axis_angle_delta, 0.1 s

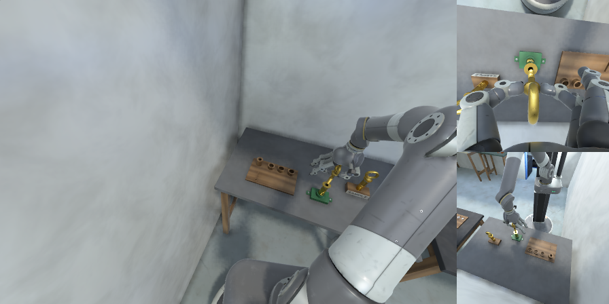R 594 -254 204, 1 4 -100, 22 98 4, 26, tips 0 -27 158, 30 95 176, 0 22 160, -30 94 177. Base. Camera 19 167 906, 68 9 -73, 13 -99 0

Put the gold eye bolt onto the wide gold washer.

position: -0.1 0.0 -0.1; rotation: -0.41 -0.11 -0.90 0.2; gripper: 1.1; thumb: 0.0 0.9 -0.4; index: 0.0 0.0 0.0; middle: 0.0 -1.3 -0.6; ring: 0.0 0.0 0.0
base: 0.0 0.0 0.0
